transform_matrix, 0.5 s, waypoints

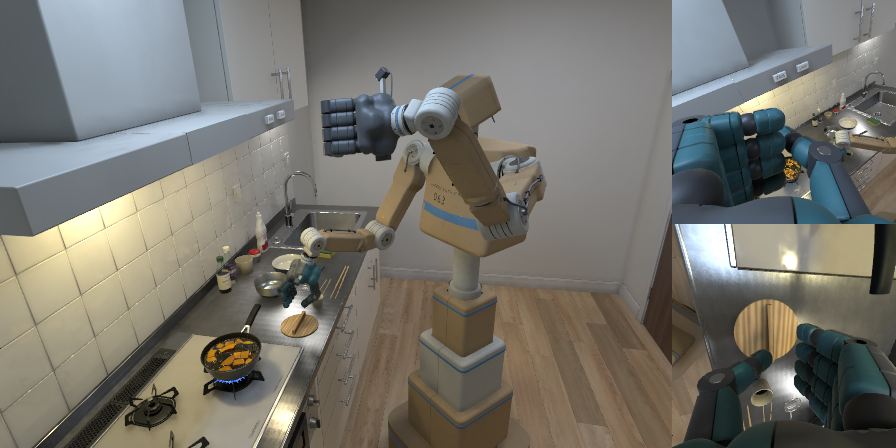R 603 -284 117, 22 -23 -95, 67 -67 32, 33, tips 0 -31 180, 43 28 183, 14 28 183, -14 28 183, -43 28 183. L 659 161 804, 35 -91 -21, -92 -29 -25, 0, tips 0 -1 180, 43 -9 145, 14 -9 145, -14 -9 145, -43 -9 145. Camera 1135 995 971, -46 -81 -37, -86 51 -6
right matrix: 0.708 0.670 0.223 0.603 0.706 -0.671 -0.225 -0.284 -0.001 0.317 -0.948 0.117; gripper: 0.033; thumb: 0.000 -0.031 0.180; index: 0.043 0.028 0.183; middle: 0.014 0.028 0.183; ring: -0.014 0.028 0.183; little: -0.043 0.028 0.183
left matrix: -0.168 -0.923 0.346 0.659 -0.283 -0.291 -0.914 0.161 0.944 -0.252 -0.212 0.804; gripper: 0.000; thumb: 0.000 -0.001 0.180; index: 0.043 -0.009 0.145; middle: 0.014 -0.009 0.145; ring: -0.014 -0.009 0.145; little: -0.043 -0.009 0.145

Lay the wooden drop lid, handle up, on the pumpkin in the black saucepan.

right matrix: 0.708 0.670 0.223 0.604 0.706 -0.671 -0.225 -0.280 -0.001 0.317 -0.949 0.080; gripper: 0.032; index: 0.043 0.026 0.183; middle: 0.014 0.026 0.183; ring: -0.014 0.026 0.183; little: -0.043 0.026 0.183
left matrix: -0.168 -0.923 0.347 0.659 -0.284 -0.291 -0.913 0.161 0.944 -0.252 -0.213 0.804
